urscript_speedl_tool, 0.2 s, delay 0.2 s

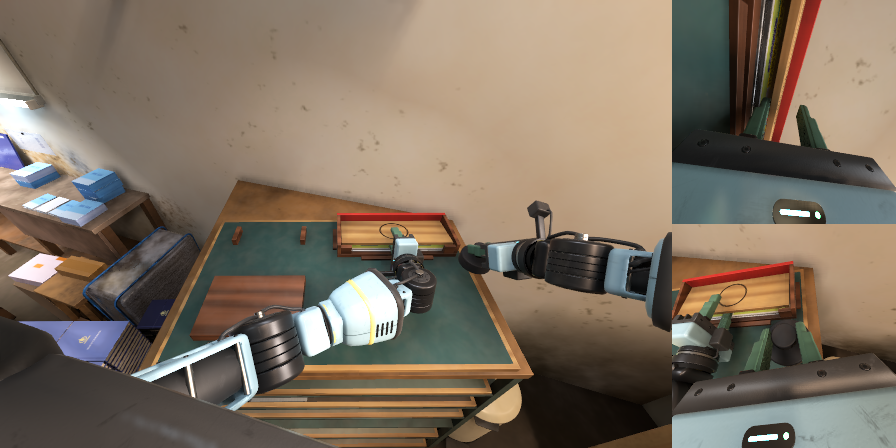R 329 430 405, -12 64 76, 99 0 15, 33. L 161 505 514, -2 25 97, -1 -97 25, 38. Base. Head 15 41. Camera 1422, 0 66 75, 100 0 0

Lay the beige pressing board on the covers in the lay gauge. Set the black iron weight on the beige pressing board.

speedl(in_tool([0.000, 0.000, 0.000, 0.00, 0.00, 0.00]), a=5) # right
rq_move(255) # right
speedl(in_tool([-0.001, -0.019, -0.100, 0.00, 0.00, 0.00]), a=5) # left
rq_move(167) # left
set_base([0.000, 0.000, 0.00])
set_head([0.00, 0.00])
